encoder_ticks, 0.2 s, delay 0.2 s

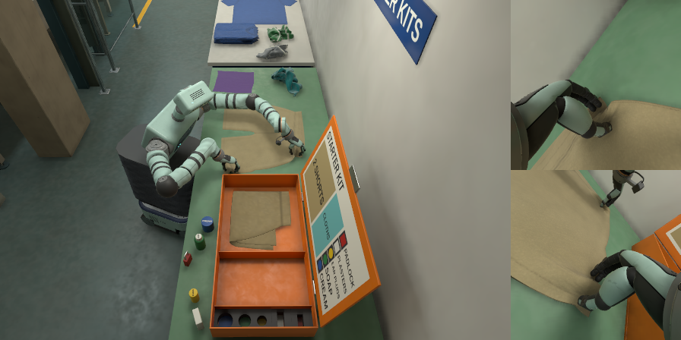R joints 120 77 -73 137 -133 86 -134, 509 -108 14, 0 0 -100, 93 38 0, 38, tips 13 12 104, 18 63 106, 3 62 106. L joints 117 45 -70 64 89 -94 89, 785 130 14, 0 0 -100, -97 -24 0, 31, tips 13 -18 104, 18 -60 105, 4 -62 105. Torso joints 32. Base. Camera 1034 -1090 1238, -25 62 -74, 93 37 0
3417,2929,1222,3609,539,3032,522,38,13,12,104,18,63,106,3,62,106,3382,2556,1255,2775,3061,973,3061,31,13,-18,104,18,-60,105,4,-62,105,32,0,0,2048

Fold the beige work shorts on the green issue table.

3416,2921,1218,3600,536,3031,519,23,13,18,105,18,53,106,3,53,106,3378,2564,1253,2798,3062,967,3078,20,13,-24,105,18,-54,105,4,-57,105,31,0,0,2048
